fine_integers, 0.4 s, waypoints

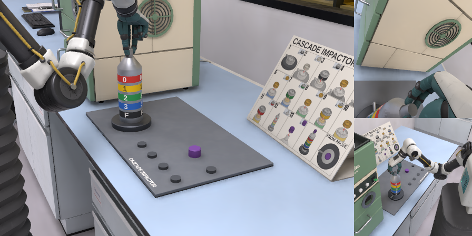R 452 -258 245, 0 0 -100, 92 38 0, 15, tips 16 30 124, 24 60 125, 7 60 125, -10 43 56, -22 42 50. Base. Camera -551 -1095 581, 77 51 -39, 56 -83 0
45201,-25827,24481,-17421,-26117,-34,1475,1560,3035,12409,2422,5998,12519,659,6023,12483,-999,4295,5595,-2195,4206,5047,0,0,0

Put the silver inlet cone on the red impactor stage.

45180,-25853,24361,-17417,-26094,-5,3183,1560,1923,12424,2475,7170,12529,674,7248,12509,-1005,4306,5740,-2126,4121,5086,6,0,1
